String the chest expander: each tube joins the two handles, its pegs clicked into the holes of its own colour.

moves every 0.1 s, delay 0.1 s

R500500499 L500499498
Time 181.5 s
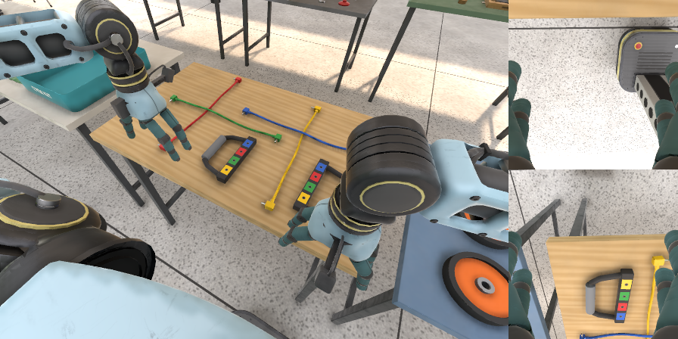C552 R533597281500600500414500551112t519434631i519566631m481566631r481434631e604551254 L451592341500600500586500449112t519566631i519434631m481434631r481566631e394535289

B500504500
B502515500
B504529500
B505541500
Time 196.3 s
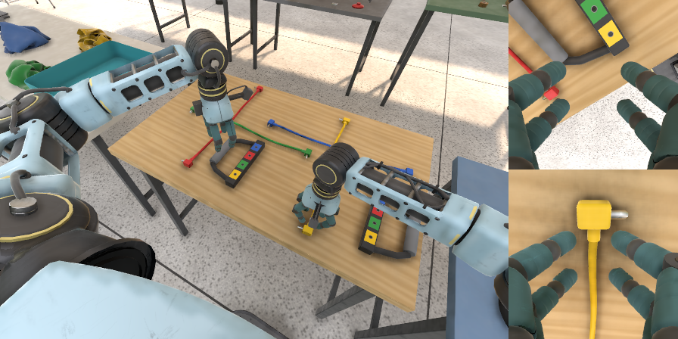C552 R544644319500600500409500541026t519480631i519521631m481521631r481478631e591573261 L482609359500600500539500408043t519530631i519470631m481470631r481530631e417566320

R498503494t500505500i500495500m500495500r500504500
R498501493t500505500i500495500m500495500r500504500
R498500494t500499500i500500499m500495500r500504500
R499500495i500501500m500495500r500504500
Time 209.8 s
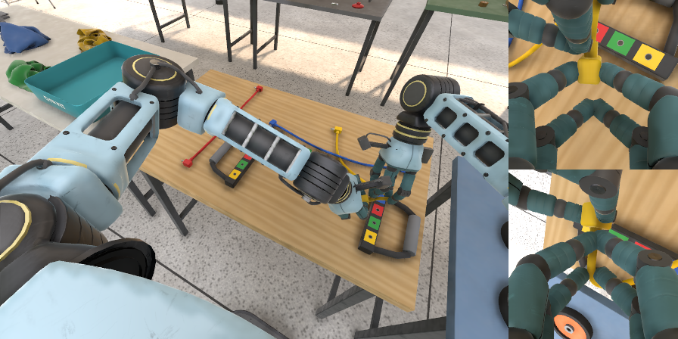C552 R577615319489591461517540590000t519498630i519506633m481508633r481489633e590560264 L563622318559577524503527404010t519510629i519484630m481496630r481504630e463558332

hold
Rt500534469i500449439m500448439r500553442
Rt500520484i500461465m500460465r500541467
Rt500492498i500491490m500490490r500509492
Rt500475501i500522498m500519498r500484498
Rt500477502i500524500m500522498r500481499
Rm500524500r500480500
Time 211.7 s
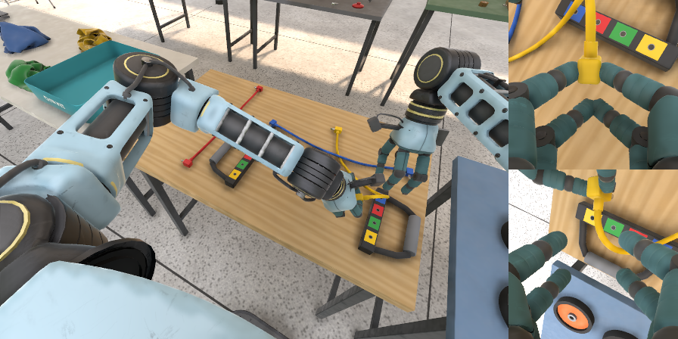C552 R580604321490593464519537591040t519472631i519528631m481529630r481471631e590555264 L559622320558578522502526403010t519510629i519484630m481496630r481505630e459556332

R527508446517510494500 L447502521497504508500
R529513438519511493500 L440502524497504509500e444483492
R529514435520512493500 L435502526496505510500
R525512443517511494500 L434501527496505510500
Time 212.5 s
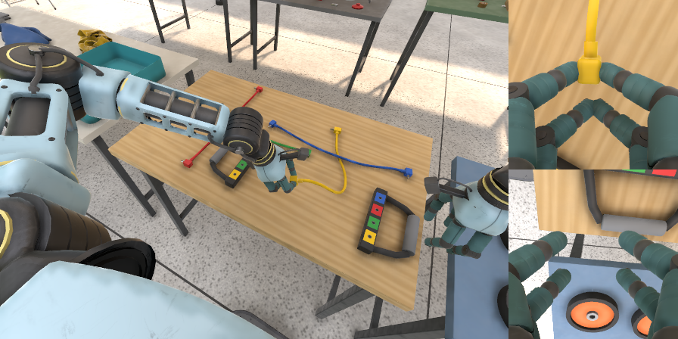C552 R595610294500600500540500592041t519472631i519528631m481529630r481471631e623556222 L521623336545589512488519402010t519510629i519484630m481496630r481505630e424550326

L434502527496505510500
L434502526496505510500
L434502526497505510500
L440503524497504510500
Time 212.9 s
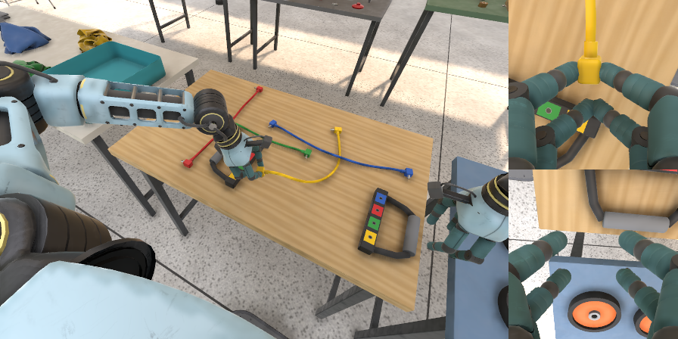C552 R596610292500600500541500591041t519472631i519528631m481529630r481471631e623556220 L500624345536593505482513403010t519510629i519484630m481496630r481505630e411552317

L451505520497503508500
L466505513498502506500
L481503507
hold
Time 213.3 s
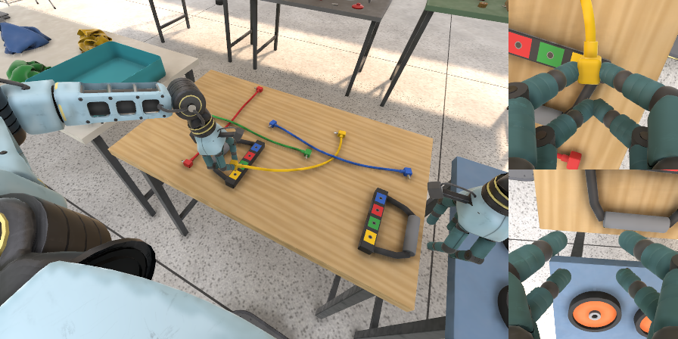C552 R596610292500600500541500591041t519472631i519528631m481529630r481471631e624556221 L483626352528596501477508403010t519510629i519484630m481496630r481505630e405554312

hold
hold
hold
L503505502500499502500
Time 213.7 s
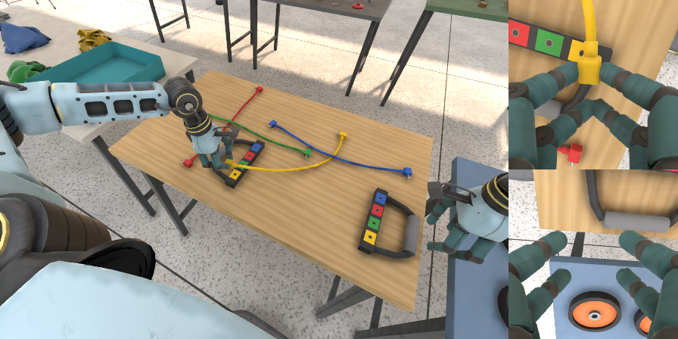C552 R596610292500600500541500591041t519472631i519528631m481529630r481471631e623556221 L481626353526597501476507403010t519510629i519484630m481496630r481505630e405554311

L505511505501498504500
L508518507501498506500
Re500500502 L509521507501497506500t500467476i500550448e521496519
L507520505e518495515
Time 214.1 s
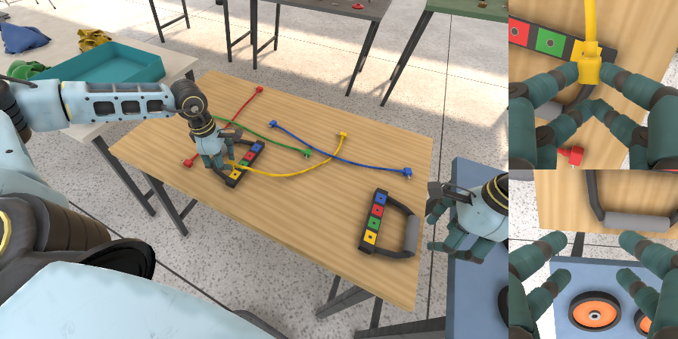C552 R596610292500600500541500591041t519472631i519528631m481529630r481471631e624556221 L482629354522597501477507403010t519510629i519484630m481496630r481505630e408554314

L503517502e511499510
L500514500e507500505
L499512499e505502504
L500512499
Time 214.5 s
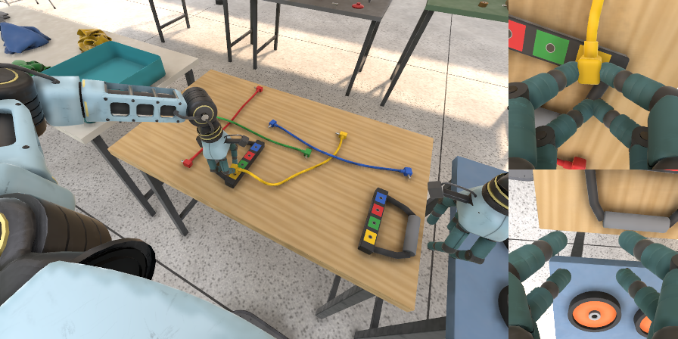C552 R596610292500600500541500591041t519472631i519528631m481529630r481471631e623556221 L484635355519598502479506402010t519510629i519484630m481496630r481505630e412553318

L500514499
L500517499
L499517499
L498516499t500465473i500550453
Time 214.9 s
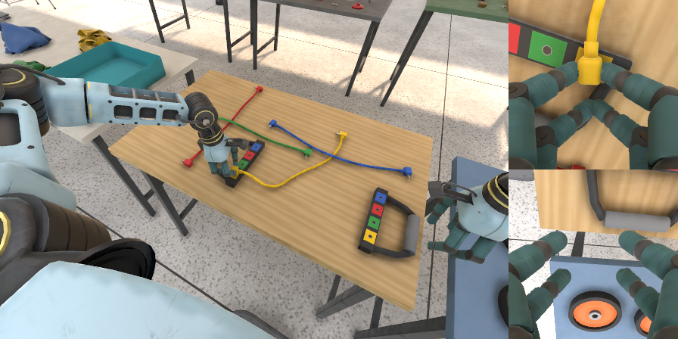C552 R596609293500600500541500591041t519472631i519528631m481529630r481471631e623556222 L484638356520598503479507402010t519510629i519484630m481496630r481505630e413553320

hold
L499507499
L499502499
L499497499
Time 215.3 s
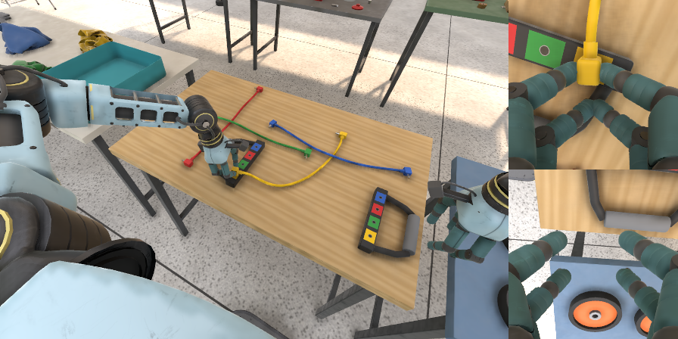C552 R596610293500600500541500591041t519472631i519528631m481529630r481471631e624556222 L484640357521598503479508402010t519510628i519483630m481496630r481505630e414554320

L499493499
L499493499
L500493498
hold
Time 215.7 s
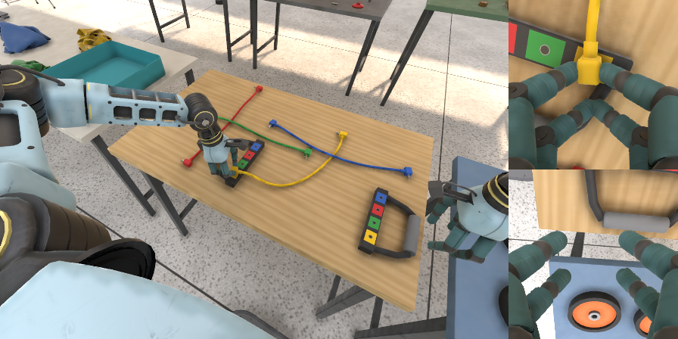C552 R596609292500600500541500591041t519472631i519528631m481529630r481471631e623556220 L484638356519598502479507402010t519510628i519483630m481496630r481505630e413553318

Li500550452
hold
hold
L500501499t500481489i500533481m500531477r500469477
L500503499t499500500i500500501m500501500r500501500
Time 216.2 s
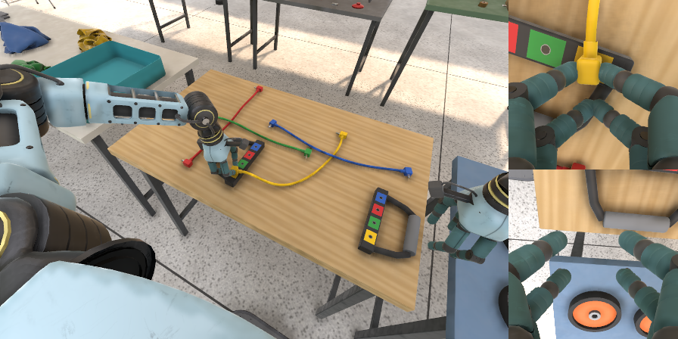C552 R596609292500600500541500591041t519472631i519528631m481529630r481471631e623556221 L484638355519598502479506402010t519510628i519483630m481496630r481505630e413553318

L500504499t500502500i500498500m500498500r500502500
Lt500503500i500496500m500496500r500504500
L499500499t500511501i500490500m500485500r500514500
L499497499t500519502i500484500m500479500r500520500
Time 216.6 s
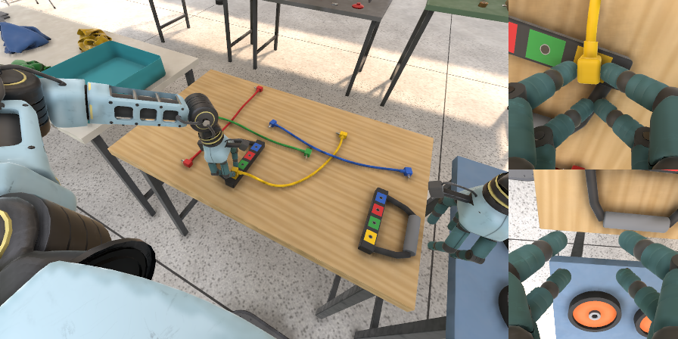C552 R596609292500600500541500591041t519472631i519528631m481529630r481471631e623556221 L484639356519598502479506402017t518513629i519480631m481493631r481508631e413553319

L497490499t500513502i500490500
L497482498i500498500
L496471498i500503500
L496463498m500498500r500502500
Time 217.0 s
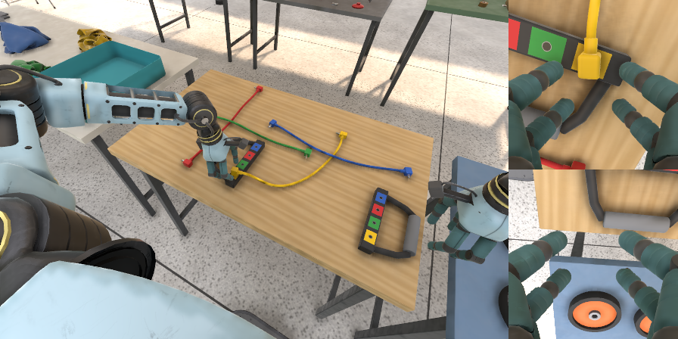C552 R596609292500600500541500591041t519472631i519528631m481529630r481471631e623556221 L483635356519598503479507402043t518529631i519469631m481473631r481527631e411553317

L497453499
L498447499
L500451499
L500461499
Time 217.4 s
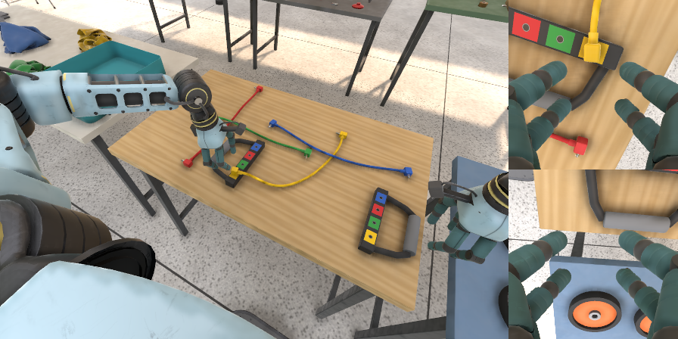C552 R596609292500600500541500591041t519472631i519528631m481529630r481471631e623556221 L482620356519598503479507402041t518529631i519471631m481472631r481528631e408551314

L500476499
L500488498
hold
hold
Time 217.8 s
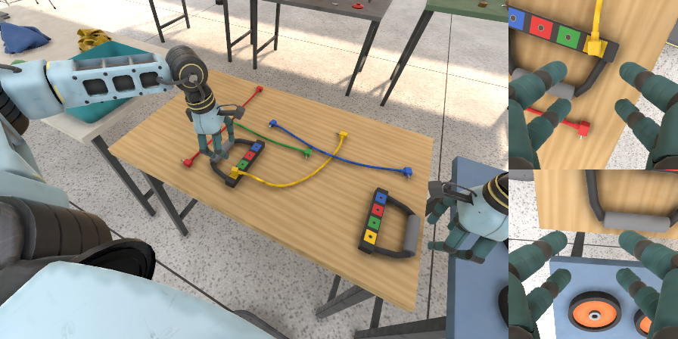C552 R596609292500600500541500591041t519472631i519528631m481529630r481471631e623556221 L482612355519598502479507402041t518529631i519471631m481472631r481528631e407551314

L500499499
hold
B502502499
B506507495
B513514490
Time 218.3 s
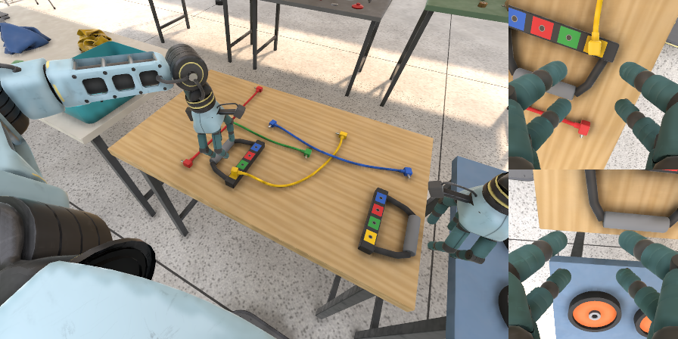C552 R596609293500600500541500591041t519472631i519528631m481529630r481471631e623556222 L482612356519598503479507402041t518529631i519471631m481472631r481528631e407551315

B521522485
B528529480
B534535475
B539539471
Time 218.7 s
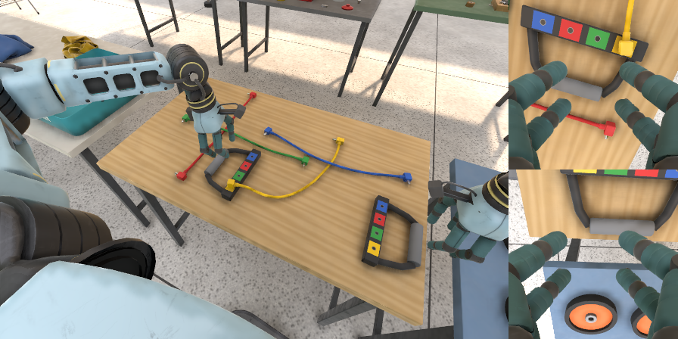C552 R596610293500600500541500591041t519472631i519528631m481529630r481471631e624556220 L483612356519598503479507402041t518529631i519471631m481472631r481528631e407550311

B543543469
B545547467
B547549465
B549549464
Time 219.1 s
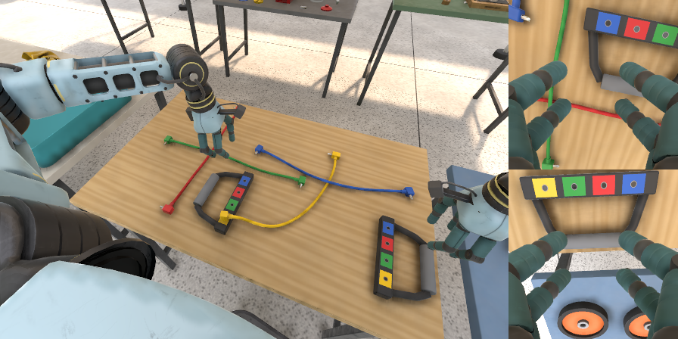C552 R596610292500600500541500591041t519472631i519528631m481529630r481471631e624556219 L483612356519598502479506402041t518529631i519471631m481472631r481528631e407550309

B549549465
B547548466
B543545468
B540541470
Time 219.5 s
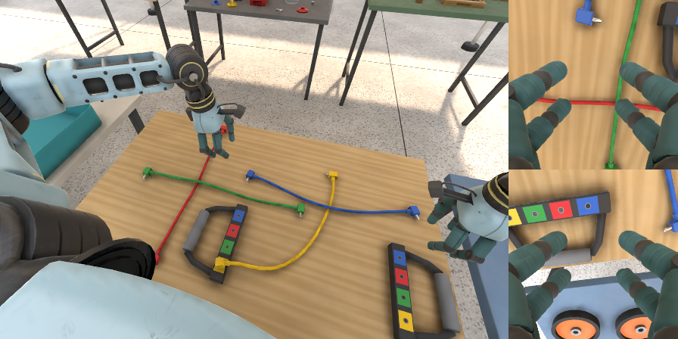C552 R596609292500600500541500591041t519472631i519528631m481529630r481471631e624556220 L483613355519598502479506402041t518529631i519471631m481472631r481528631e408550313

B535536474
B530530478
B523524483
B516517488
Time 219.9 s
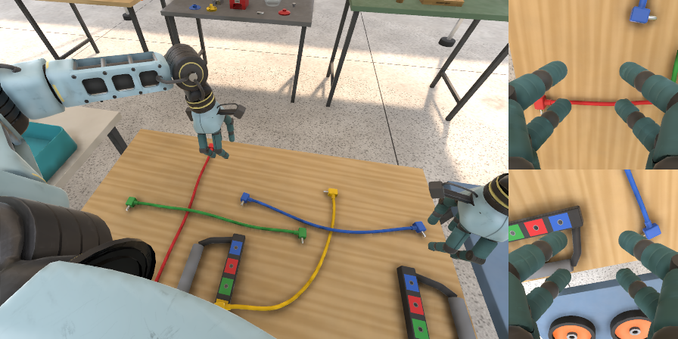C552 R596609292500600500541500591041t519472631i519528631m481529630r481471631e624556218 L483612355519598502479506402041t518529631i519471631m481472631r481528631e407550310

B509510493
hold
hold
hold
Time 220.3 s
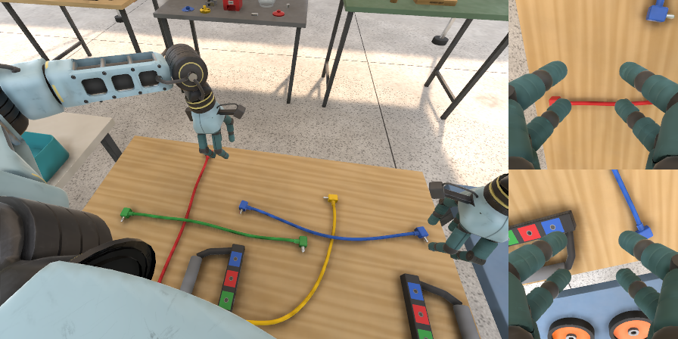C552 R596609292500600500541500591041t519472631i519528631m481529630r481471631e624556220 L483612355519598502479506402041t518529631i519471631m481472631r481528631e407550313

hold
hold
hold
hold
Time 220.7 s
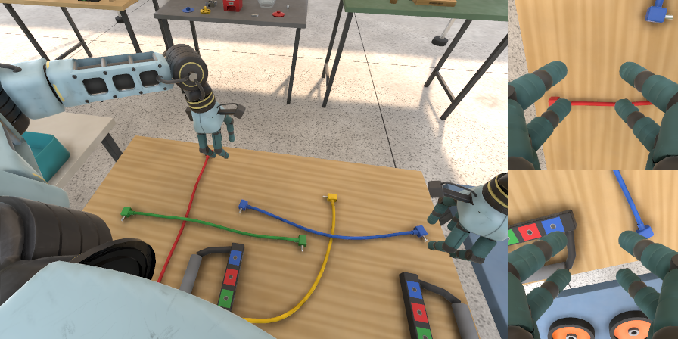C552 R596609292500600500541500591041t519472631i519528631m481529630r481471631e623556221 L482612356519598502479506402041t518529631i519471631m481472631r481528631e407550314

hold
L501499497499494500500
L502500495498488501500
L504500493496478501500
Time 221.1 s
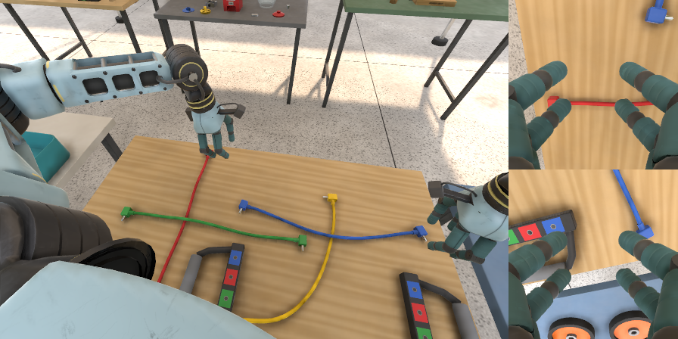C552 R596609292500600500541500591041t519472631i519528631m481529630r481471631e623556221 L483612355519598502482506402041t518529631i519471631m481472631r481528631e407551314

L505501490495471501500
L506500489494466501500
L506501488493464501500
L507500488493463501500
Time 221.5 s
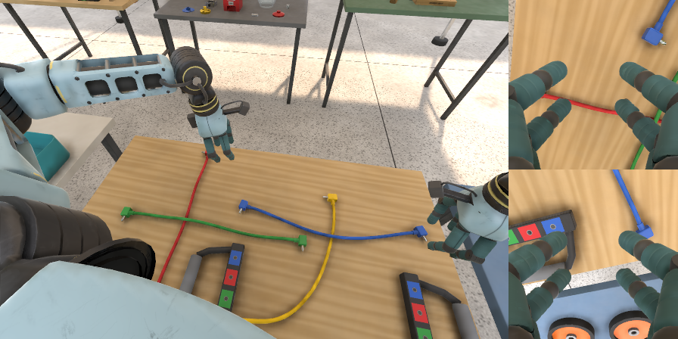C552 R596609292500600500541500591041t519472631i519528631m481529630r481471631e623556221 L484613353517599502514500401041t518529631i519471631m481472631r481528631e408550314

L507501488494463502500
L507500488494463502500
L506501488495463502500
L506500488495462501500e506494504
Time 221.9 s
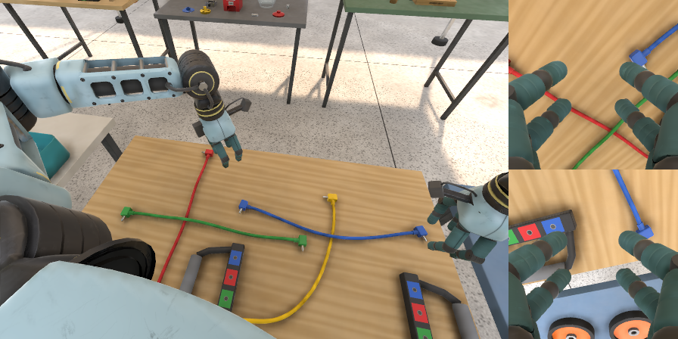C552 R596609292500600500541500591041t519472631i519528631m481529630r481471631e623556221 L486613349514599502553494415041t518529631i519471631m481472631r481528631e409550316

L506501488495462501500e507494505
L506500488495462501500e507495505
L506501488495462502500
L506501488496463502500
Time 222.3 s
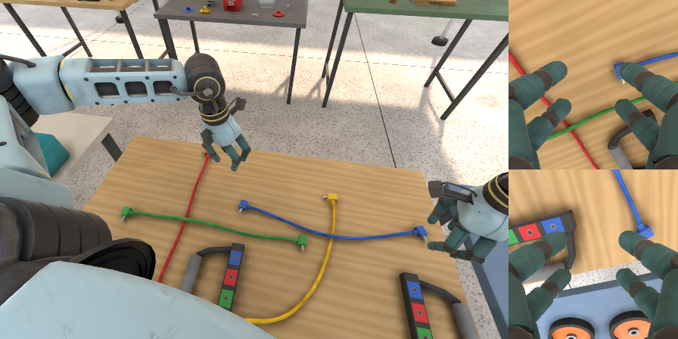C552 R596609292500600500541500591041t519472631i519528631m481529630r481471631e623556221 L488613346512599502583491446041t518529631i519471631m481472631r481528631e411549317

L507501488496463502500
L507500488496462502500
L506500488496462502500
L506500488497462502500
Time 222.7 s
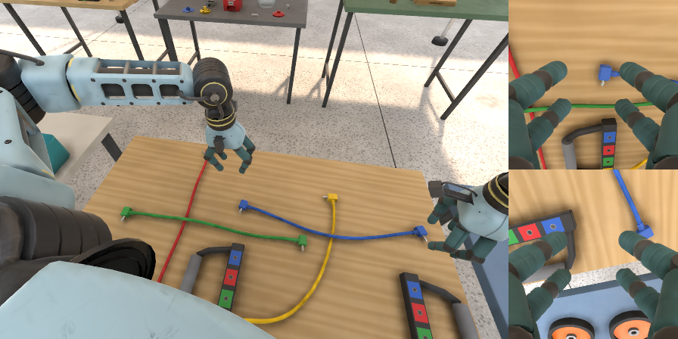C552 R596609292500600500541500591041t519472631i519528631m481529630r481471631e623556221 L491614341508600501599492491041t518529631i519471631m481472631r481528631e414548319

L506501488497462502500
L506501488497462502500
L506501488498462502500e509495506
L506501488498462502500e510494506
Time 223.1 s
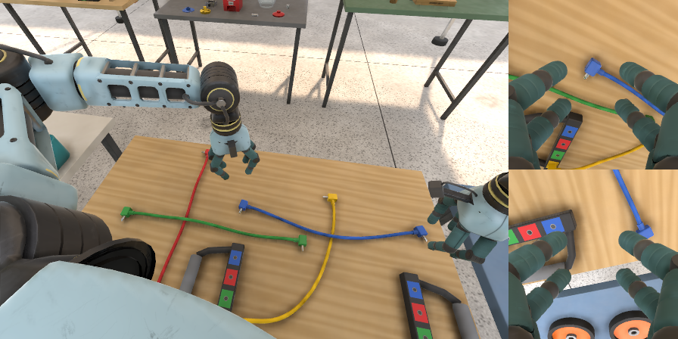C552 R596609292500600500541500591041t519472631i519528631m481529630r481471631e623556221 L492614338505600501596495528041t518529631i519471631m481472631r481528631e415548320

L507500488498463502500
L507500488498463502500
L506500488499462502500
L506501488499462502500
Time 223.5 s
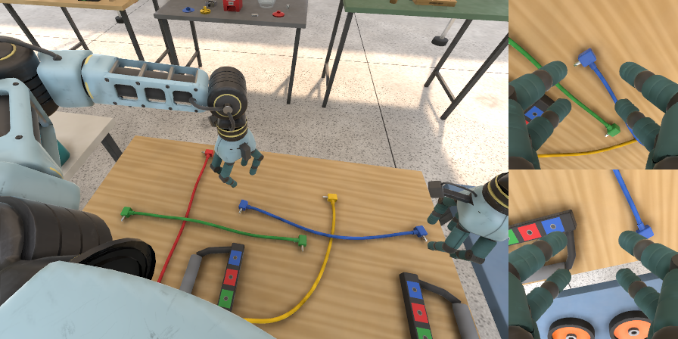C552 R596609292500600500541500591041t519472631i519528631m481529630r481471631e623556221 L495615335503600501576498565041t518529631i519471631m481472631r481528631e418546322

L506501489499463502500
L505501490499469501500
L504500492499476501500
L502500495500485501500
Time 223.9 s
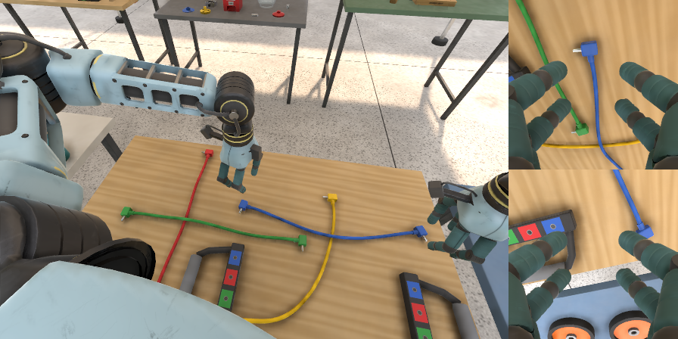C552 R596609292500600500541500591041t519472631i519528631m481529630r481471631e623556221 L496615331500600500542500591041t518529631i519471631m481472631r481528631e421546324

hold
L500500498500497500500
hold
hold
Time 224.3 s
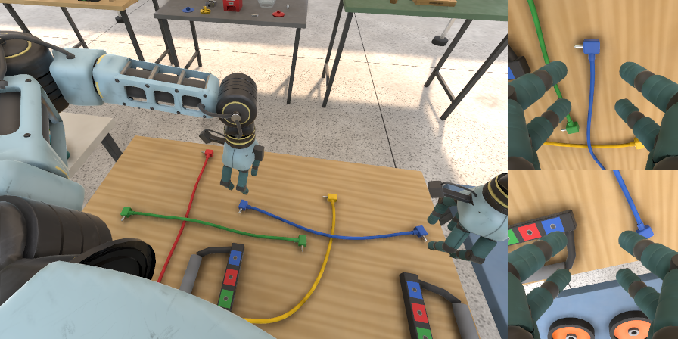C552 R596609292500600500541500591041t519472631i519528631m481529630r481471631e623556221 L497615331500600500536500593041t518529631i519471631m481472631r481528631e422546324

hold
L504508497
L510518494e516501508
L517532491500499500500e525502512
L521542489
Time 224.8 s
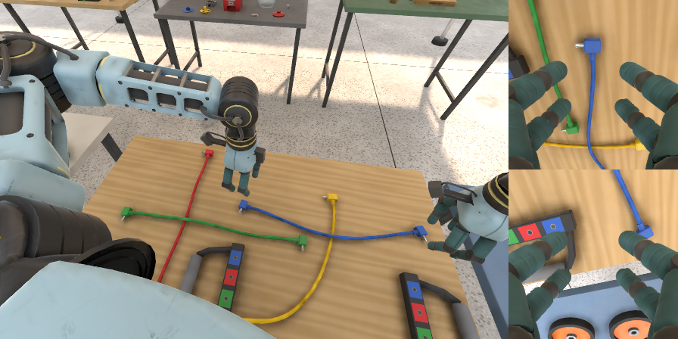C552 R596609292500600500541500591041t519472631i519528631m481529630r481471631e623556221 L499619330500600500536500593041t518529631i519471631m481472631r481528631e426546326

L518546490
L512544492
L505537495
L502528497
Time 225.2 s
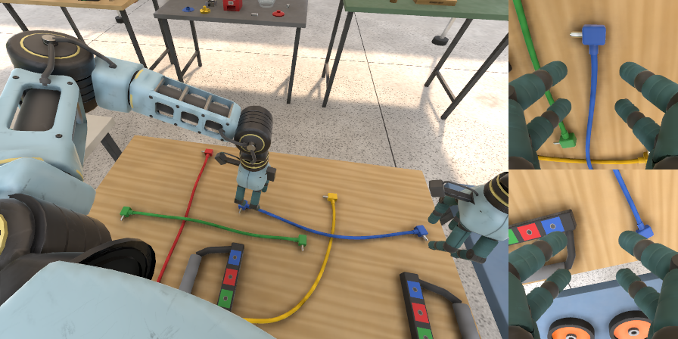C552 R596609292500600500541500591041t519472631i519528631m481529630r481471631e623555221 L504632327499600500535501594041t518529631i519471631m481472631r481528631e434549330

L500516499
hold
hold
hold
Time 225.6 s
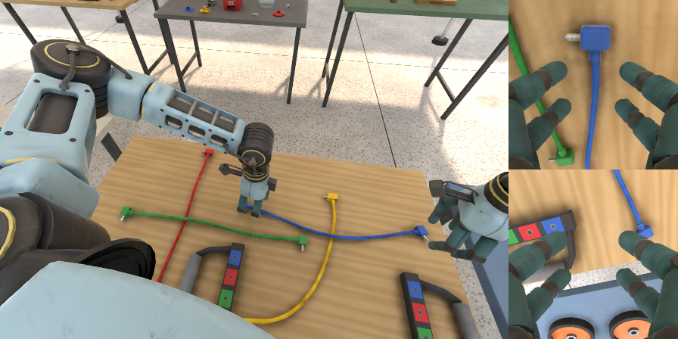C552 R596609292500600500541500591041t519472631i519528631m481529630r481471631e623555221 L505638327500600500535500594041t518529631i519471631m481472631r481528631e435551330

hold
Rt500499500i500501500m500501500r500499500 L500505499t500495500i500505500m500505500r500495500
L500510499
L500515499t500495500i500505500m500505500r500495500
Ri500501500 L500517499t500495500i500505500m500505500r500495500
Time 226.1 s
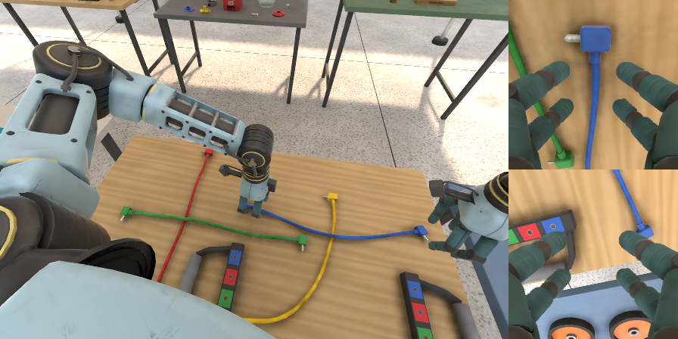C552 R596609292500600500541500591042t519471631i519529631m481529630r481471631e623555221 L505640327500600500535500594035t518525631i519474631m481475631r481525631e435552330

L499515499t500495500i500505500m500505500r500495500
L497511499t500495500i500505500m500505500r500495500
L496506501t500495500i500505500m500505500r500495500
L495503501t500495500i500505500m500505500r500495500
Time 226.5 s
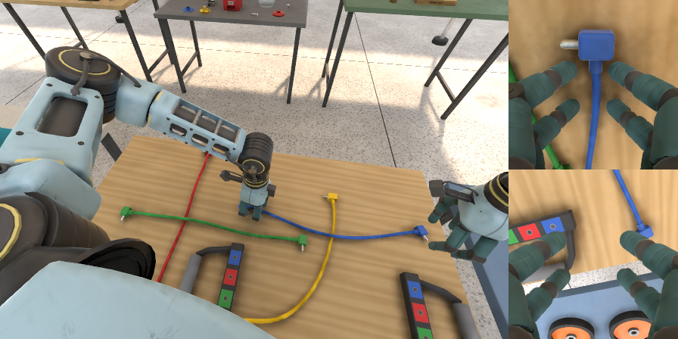C552 R596609292500600500541500591042t519471631i519529631m481529630r481471631e623555221 L504645327500600500535500594023t518519631i519480631m481481631r481519631e437554331

L494501501t500495500i500505500m500505500r500495500
L494501501t500495500i500505500m500505500r500495500
Lt500495500i500505500m500505500r500495500
Lt500495500i500505500m500505500r500495500
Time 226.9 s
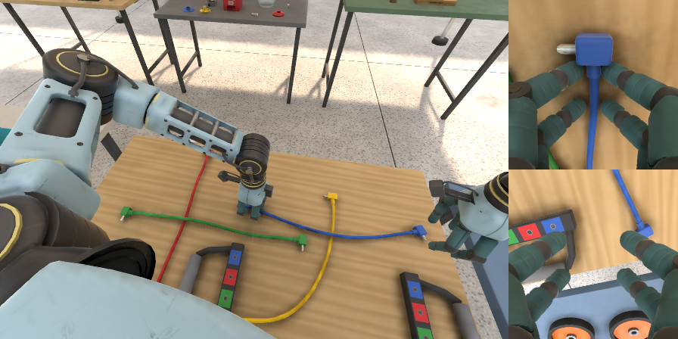C552 R596609292500600500541500591042t519471631i519529631m481530630r481471631e623555221 L503645327500600500535500594011t518513631i519485631m481486631r481514631e435554330

Lt501500500i500501500m500505500r500495500
Lm500505500r500495500
Lt500500499i500500499m500506499r500494499
Lm500507499r500493499
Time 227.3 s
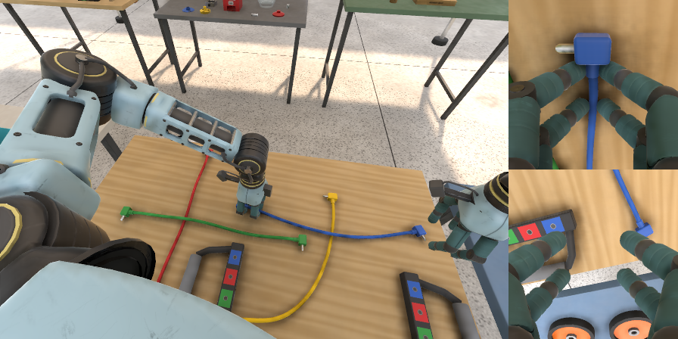C552 R596609292500600500541500591042t519471631i519529631m481530630r481471631e623556221 L502645328500600500535500594009t519512632i519487632m481489632r481511632e435554330

Lm500508499r500492499
L499500500i500502499m500505498r500495498
L499496500t500483492i500526487m500528483r500472483
L499490499500501500500t500470480i500544466m500546460r500454460
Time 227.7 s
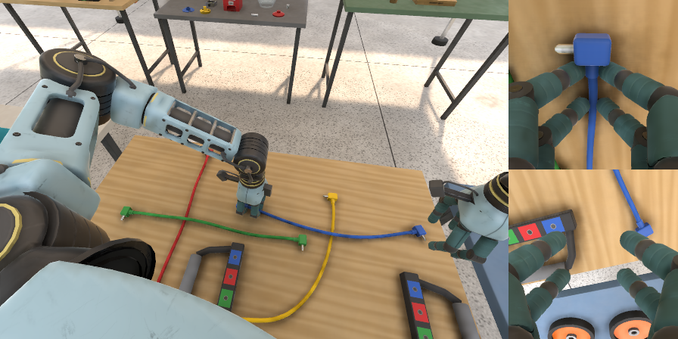C552 R596609292500600500541500591042t519471631i519529631m481530630r481471631e623556221 L503645328500600500535500594009t519512631i519486631m481489633r481511633e435554330

L501481499502503500500t500463469i500550447m500551440r500449440
L503474497503507499500t500463470i500548448e498486499
L509466496507515497500i500548449
L514461494510523495500m500551441r500449441
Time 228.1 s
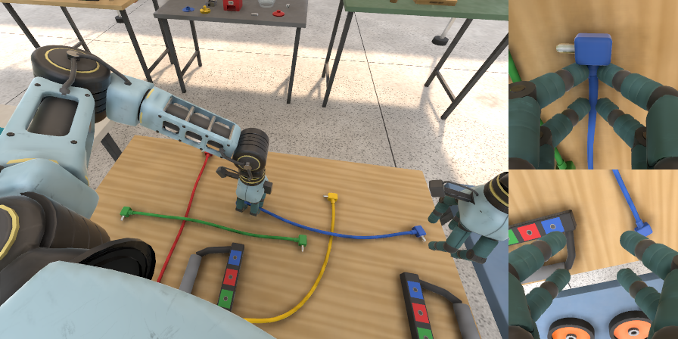C552 R596609292500600500541500591042t519471631i519529631m481530630r481471631e623555221 L503640327501600502539498592004t518509630i519490630m481490632r481510632e433551329

L520461492512530493500
R499500500500499500500 L525464491512533492500
R499499502502494502500 L532473489512534490500
R498498506504488505500 L539481487511534489500
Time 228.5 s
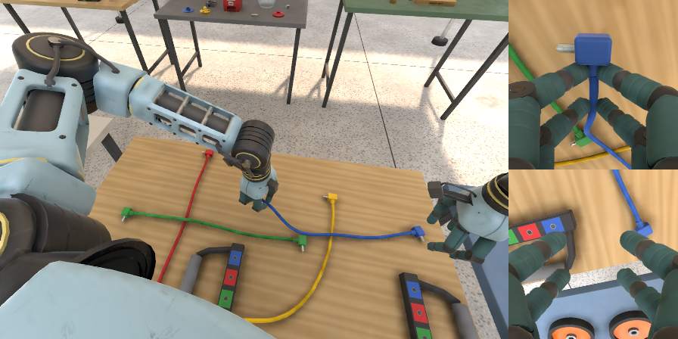C552 R596610292500600500541500591042t519471631i519529631m481530630r481471631e623556221 L509629326509599512562485577004t518509630i519490630m481490632r481510632e433548329

R497497510506480509500 L543487486510534487500
R496496515508473512500 L545490486509534486500e517498504
R495495517510469513500 L546491486508535485500e514498504
R495495518512467513500 L546492486506535484500e515500503
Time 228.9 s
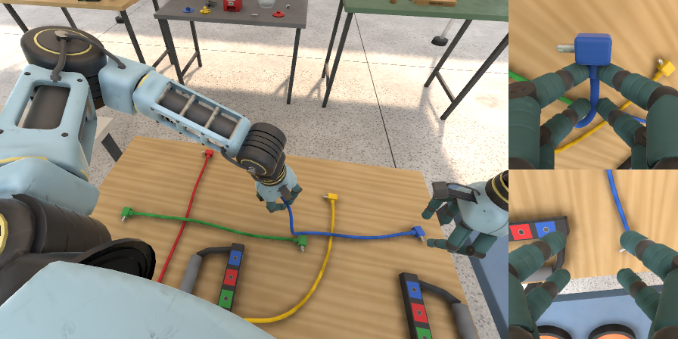C552 R595609295491600504523498597042t519471631i519529631m481530630r481471631e623557220 L522624322528595516583468546004t518509630i519490630m481490632r481510632e437546330

R495495518514467513500 L546492486504535483500
R495495518515467512500 L546492487503535483500
R495494519517468512500 L546491488501534483500
R495495519518468511500 L546492488500534483500
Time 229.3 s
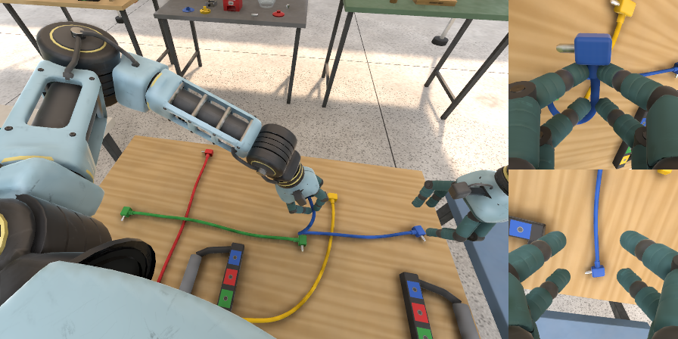C552 R593607302474596512487485598042t519471631i519529631m481530630r481471631e623559221 L538620317548587506587452509004t518509630i519490630m481490632r481510632e442546331

R495496519519469511500 L547492488498534483500
R495496519521469510500e497508506 L548492489496534483500
R495496518522470509500 L548491490495534483500
R496496518523472509500 L547491491493533483500
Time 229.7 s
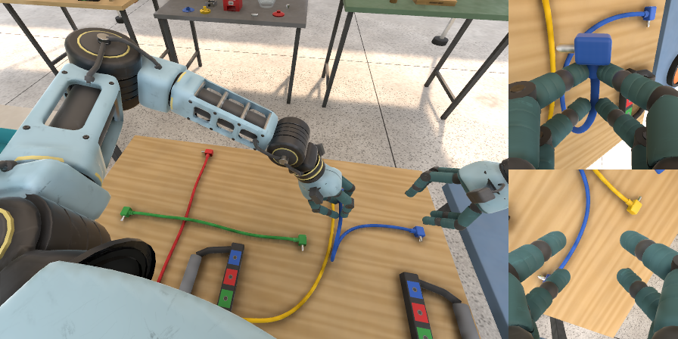C552 R591605308457588518458462583043t519471631i519529631m481530630r481471631e622562222 L554618313560578483575437477004t519509630i519490630m481490632r481509632e449549333

R496496515520476508500 L540492491493528485500
R496497512516482506500 L531494492493522488500
R497498507510489503500 L519495494495514492500
L509497497
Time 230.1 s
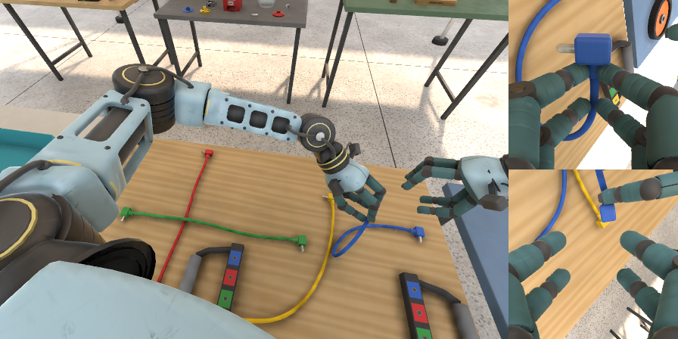C552 R590604314443579523442442557043t519471631i519529631m481530630r481471631e621566225 L567616309561566457553425460004t519509630i519490630m481490632r481509632e459562332

R498499500502498501500
L500499499500500499500
L499500499
hold
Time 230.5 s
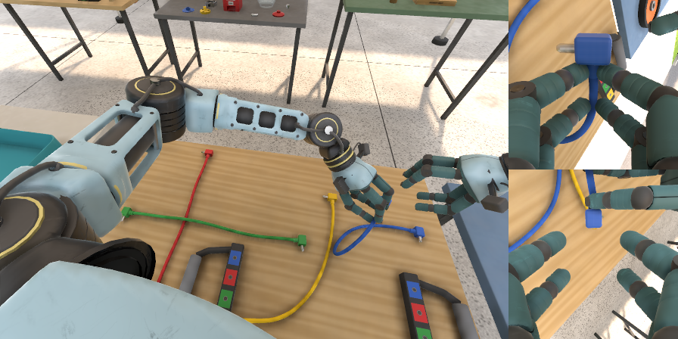C552 R589604315440577523440438551043t519471631i519529631m481530630r481471631e620567225 L570615309561563452548422459004t519509630i519490630m481490632r481509632e461565332

hold
R499499499
hold
hold
